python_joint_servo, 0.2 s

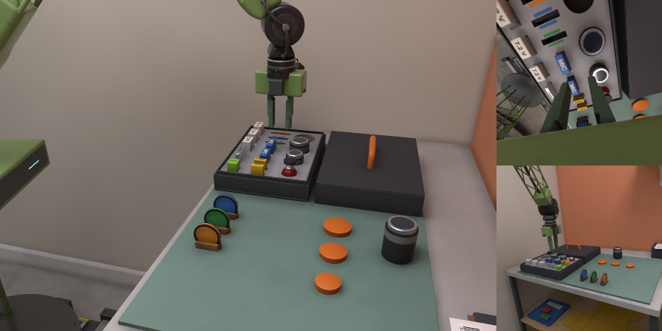R joints -8 36 101 0 43 -66, 846 107 948, 0 0 -100, 96 -28 0, 31. Torso joints 586. Base. Camera 834 -883 1332, -6 90 -44, 100 6 -1
arm.servo_j([-0.136, 0.634, 1.757, -0.003, 0.748, -1.149])
arm.gripper.move(0.031)
torso.move(0.586)
base.move(0.000, 0.000, 0.000)

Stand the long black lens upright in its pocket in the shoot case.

arm.servo_j([-0.079, 0.650, 1.695, -0.003, 0.795, -1.110])
arm.gripper.move(0.037)
